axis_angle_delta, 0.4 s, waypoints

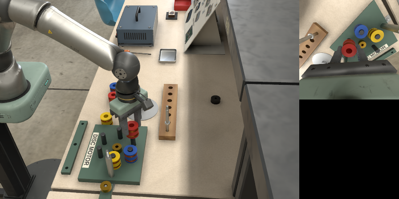R 575 -247 101, 0 0 -100, -64 -77 0, 41. Camera 726 -932 782, -10 76 -64, 99 10 -4

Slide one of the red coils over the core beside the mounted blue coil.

position: 0.0 0.1 -0.6; gripper: 3.1
